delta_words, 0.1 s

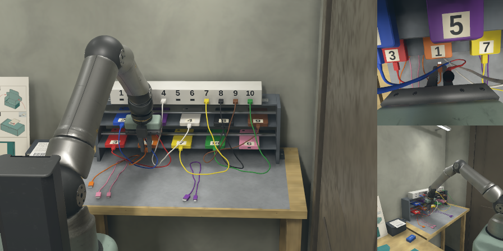R -167 891 1849, 2 97 24, 100 0 -9, 11. Camera 978, -1 40 91, 100 3 0

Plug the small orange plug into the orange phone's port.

R up 1 away 1 tipaway 0 close 11
